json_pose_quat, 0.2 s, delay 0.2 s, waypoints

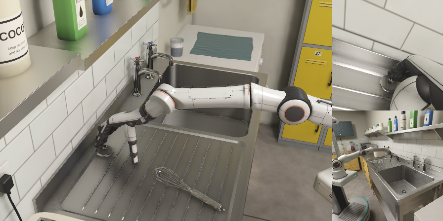R 602 763 922, -5 25 -97, 85 52 9, 136, tips 21 -16 175, 30 148 177, 6 149 178, -18 150 173, -40 147 146. Camera -470 1154 1831, 74 -41 -54, -47 -88 2
{"arm": {"position": [0.602, 0.763, 0.922], "rotation": [0.083, -0.480, -0.868, -0.095], "gripper": 0.136, "thumb": [0.021, -0.016, 0.175], "index": [0.030, 0.148, 0.177], "middle": [0.006, 0.149, 0.178], "ring": [-0.018, 0.150, 0.173], "little": [-0.040, 0.147, 0.146]}}

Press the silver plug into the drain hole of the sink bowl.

{"arm": {"position": [0.601, 0.763, 0.918], "rotation": [0.083, -0.480, -0.868, -0.096], "thumb": [0.021, -0.015, 0.175]}}
